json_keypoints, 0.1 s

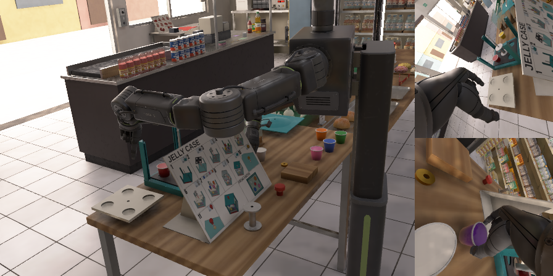R 355 -196 53, 31 15 -94, -43 90 0, 35, tips 13 7 105, 13 73 106, 5 37 62, -8 34 55, -18 33 50. L 555 336 295, 15 7 -99, -43 90 0, 43, tips 13 -1 105, 13 -77 106, 5 -37 62, -9 -34 56, -18 -32 50. Base. Camera -82 1285 763, 36 -86 -37, -93 -36 -8
{"right": {"points": [318.4, -214.1, 165.4, 366.8, -221.0, 52.4, 343.5, -171.6, 52.6], "thumb": [12.9, 7.4, 104.6], "index": [12.9, 72.8, 105.7], "middle": [5.0, 36.6, 61.9], "ring": [-8.3, 33.6, 54.7], "little": [-17.7, 32.8, 49.6]}, "left": {"points": [536.1, 327.0, 413.7, 541.0, 364.3, 295.4, 568.0, 307.3, 295.4], "thumb": [12.9, -1.1, 104.9], "index": [12.7, -76.9, 105.6], "middle": [5.2, -36.7, 62.2], "ring": [-8.7, -33.9, 55.7], "little": [-17.6, -32.5, 49.7]}, "base": [0.0, 0.0, 0.000]}

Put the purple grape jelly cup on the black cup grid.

{"right": {"points": [318.4, -213.9, 158.7, 366.7, -220.7, 45.9, 343.7, -172.0, 45.9], "thumb": [12.9, 7.4, 104.4], "index": [12.7, 72.4, 105.9], "middle": [5.0, 36.6, 62.9], "ring": [-8.3, 33.7, 55.9], "little": [-17.9, 32.8, 50.3]}, "left": {"points": [536.0, 326.9, 413.7, 540.9, 364.4, 295.5, 567.9, 307.3, 295.4], "thumb": [12.9, -1.2, 104.9], "index": [12.7, -77.0, 105.6], "middle": [5.2, -36.1, 62.6], "ring": [-8.7, -34.0, 55.7], "little": [-17.3, -32.4, 49.7]}}
